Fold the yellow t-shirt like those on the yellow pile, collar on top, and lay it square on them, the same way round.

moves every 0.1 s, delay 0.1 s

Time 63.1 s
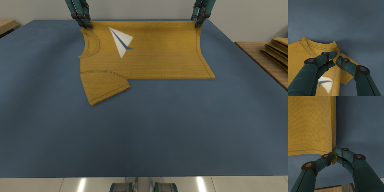C554 R553534364500599511499489599000t500491645i512503647m488504646e582471289 L445534363500599511500489599000t500508645i512494646m488494646e416467288 E500555

R500486500502500500500 L500487500
R500490500502500500500 L500490500501500499500
R501494500 L500494500501500499500
L500498500501500500500
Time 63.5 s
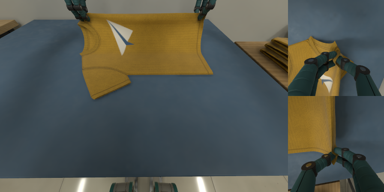C554 R553529364500599514499486599000t500491645i512503647m488504646e585469288 L445529363500599514500486599000t500508645i512494646m488494646e413464288 E500555

hold
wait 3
R500501499
L499501500
hold
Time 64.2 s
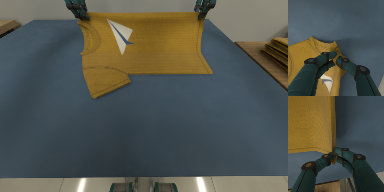C554 R553529364500599514499486599000t500491645i512503647m488504646e585469288 L445529363500599514500486599000t500508645i512494646m488494646e413464287 E500555

hold
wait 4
R500499500501500500500 L500499500
R500497500 L500497500
R501494500502500500500 L500494500502500500500
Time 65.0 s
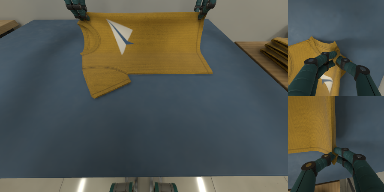C554 R553529364500599515499485599000t500491645i512503647m488504646e586469288 L445529363500599514500486599000t500508645i512494646m488494646e413464287 E500555

R500491500502500500500 L500491501503500500500
R500488500503500500500 L500488501503500500500
R500485501504500500500 L500485501503500500500
R501483502504500500500 L499482501504500500500
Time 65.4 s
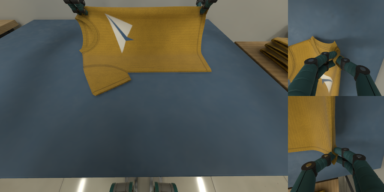C554 R553524364500598519499481598000t500491645i512503647m488504646e589467287 L445524364500598519499481598000t500508645i512494646m488494646e410461286 E500555

R500480502505500500500e509488497 L500480502505500500500
R500478502506500500500 L500479502506500500500
R500477502506500500500 L500478502506500500500
R500478502505500500500 L500478503506500500500
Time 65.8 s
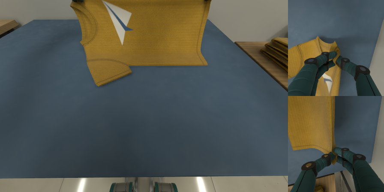C554 R553514365500596528499472596000t500491645i512503647m488504646e593462286 L445514365500596527499473596000t500508645i512494646m488494646e406457285 E500555

R500478502505500500500 L500478503506500500500
R500478502506500500500 L499477503506500500500
R501478502506500500500 L500478502506500500500
R500478503506500500500 L500478502506500500500
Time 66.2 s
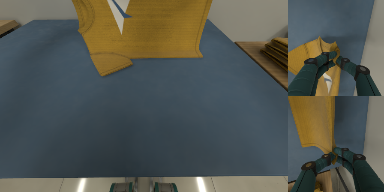C554 R553504367500593536499464593000t500491645i512503647m488504646e596458285 L445504366500593536499464593000t500508645i512494646m488494646e403452283 E500555

R500478503506500500500 L500478503505500500500
R500478503506500500500 L499478504505500500500
R500478503506500500500 L500478503506500500500
R501478503506500500500 L500477503506500500500
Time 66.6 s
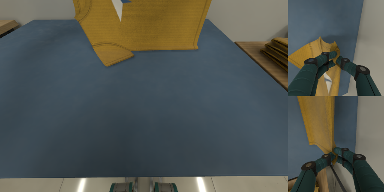C554 R553495368500590544499456590000t500491645i512503647m488504646e598455283 L445494367500590544500456590000t500508645i512494646m488494646e401448281 E500555

R500478503505500500500 L500478503506500500500
R500478503505500500500e503488497 L500479503506500500500
R500478503506500500500 L500478504506500500500
R500478503506500500500 L500477504506500500500
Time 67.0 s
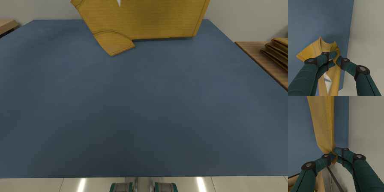C554 R553485370500586552499448586000t500491645i512503647m488504646e599450282 L445484369500586552500448586000t500508645i512495646m488494646e400445280 E500555

R500478504506500500500 L499478504506500500500
R501478504506500500500 L499478504506500500500
R500478504506500500500 L500478504506500500500
R500478504506500500500 L500479504506500500500
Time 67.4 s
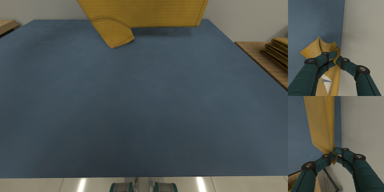C554 R553475372500581559499441581000t500491645i512503647m488504646e600447282 L445475371500580559500441580000t500508645i512495646m488494646e399442279 E500555

R500479504506500500500 L500479505506500500500
R500479504506500500500 L500478505506500500500
R500479504506500500500 L499479504505500500500
R500481504505500500500 L499482504505500500500
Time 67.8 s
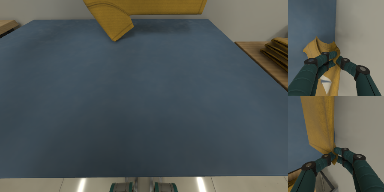C554 R553465374499575566499434575000t500491645i512503647m488504646e600444281 L445465373500575566500434575000t500508645i512495646m488494646e399439278 E500555

R500485504504500500500 L500484504505500500500
R500488503503500500500 L500488503504500500500
R500490502503500500500 L500491502
R500493501 L500494501501500500500
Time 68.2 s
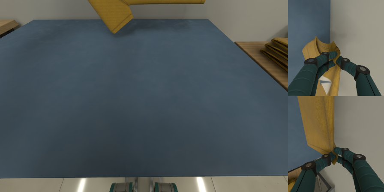C554 R553459375499571570499430571000t500491645i512503647m488504646e599443281 L445459375500571570500430571000t500508645i512495646m488494646e399437278 E500555

R501496501501500500500 L500496501501500500500
hold
R500500500 L500499500
hold
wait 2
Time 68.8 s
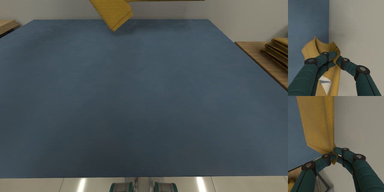C554 R553459375499571571499429571000t500491645i512503647m488504646e599443281 L445458375500571571500429571000t500508645i512495646m488494646e399437278 E500555

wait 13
R500500499 L500501499
R500501497 L500501497
R501502494 L500502494
R501502491 L500502491
R500503488499500500500e508497494 L499503488499500500500
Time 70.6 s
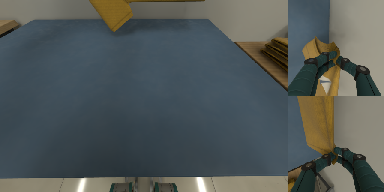C554 R553459373499571571499429571000t500491645i512503647m488504646e601443280 L445459373500571571500429571000t500508645i512495646m488494646e397437276 E500555

R500505486 L499505486
R500506483499500500500 L500506483499500500500
R501509480498500500500 L500508480498500500500
R501509478498500500500 L500508478498500500500
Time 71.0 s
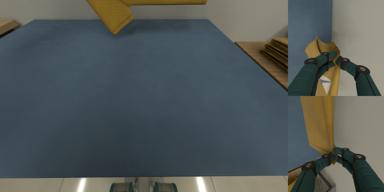C554 R553462367499572570499430572000t500491645i512503647m488504646e606443277 L445461366500572570500430572000t500508645i512495646m488494646e393438273 E500555

R500509477498500500500 L500509477498500500500
R500510477498500500500 L500510477498500500500
R500511477497500500500 L500510477498500500500
R501512478 L500511478498500500500
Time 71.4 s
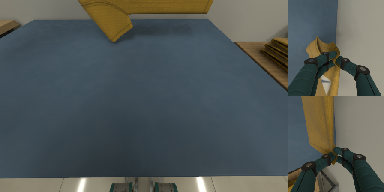C554 R553466356499574568499432574000t500491645i512503647m488504646e611444273 L445466356500574568500432574000t500508645i512495646m488494646e388438269 E500555

R501512478498500500500 L500512478498500500500
R501513479497500499500 L500513479497500500500e492498491
R500513479 L500512479497500500500
R500514479498500500500 L500513479498500500500
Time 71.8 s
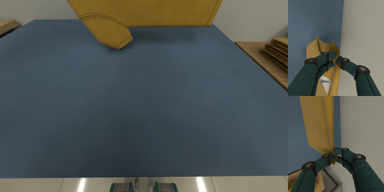C554 R553472347500576565499435576000t500491645i512503647m488504646e615446269 L445471346500576565500435576000t500508645i512495646m488494646e384438265 E500555

R500515479497500500500 L500515479498500500500
R500515479497500500500 L500515479497500500500
R500515479497500500500e508499492 L500515479497500500500
R501515480 L500515480498500500500
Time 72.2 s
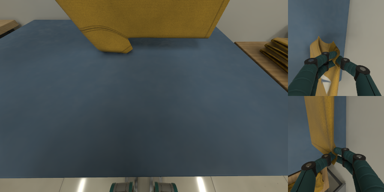C554 R553478337500578563499437578000t500491645i512503647m488504646e619446266 L445478337500578562500438578000t500508645i512495646m488494646e381440262 E500555

R500515480498500500500 L500515480498500500500
R500515480497500500500 L500515480497500500500
R500517481497500500500 L500516481497500500500
R501517481497500500500 L500517481497500500500
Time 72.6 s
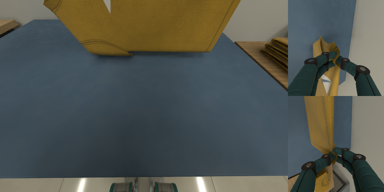C554 R553485328500580560499440580000t500491645i512503647m488504646e622448263 L445485328500580560500440580000t500508645i512495646m488494646e378441259 E500555

R501517481497500500500 L500517481497500500500
R500516481497500500500 L500516482497500500500
R500517482496500500500 L500517482497500500500e498500496
R500517483496500500500 L500517482497500500500
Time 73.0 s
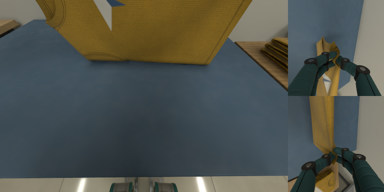C554 R553492320499582557499443582000t500491645i512503647m488504646e624450261 L445492319500583556500444583000t500508645i512495646m488494646e376442257 E500555

R501518482496500500500 L500517482496500500500
R501518482497500500500 L500518483496500500500
R500518483497500500500 L500518483496500500500
R500518485496500500500 L500518484496500500500
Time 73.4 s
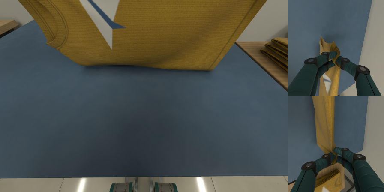C554 R554500312499585552499448585000t500491645i512503647m488504646e625452259 L445500311500585552500448585000t500508645i512495646m488494646e375444256 E500555

R500517486496500500500 L500517486497500500500
R500515487497500500500 L500515488497500500500
R500513489497500500500 L500513489497500500500
R500510492 L500510491498500500500
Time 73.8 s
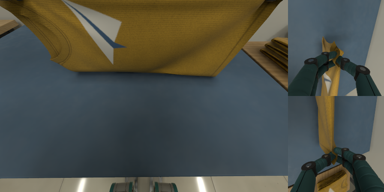C554 R554508306499588548499452588000t500491645i512503647m488504646e626455258 L445507305500588548500452588000t500508645i512495646m488494646e374447256 E500555

R500508494498500500500 L500507493498500500500
R500506495 L500505496
R500503497 L500504498
hold
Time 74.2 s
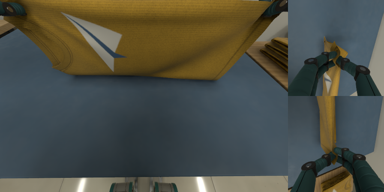C554 R554511303499589546499454589000t500491645i512503647m488504646e626456258 L445510303500589546499454589000t500508645i512495646m488494646e374448256 E500555

R501500500
hold
hold
hold
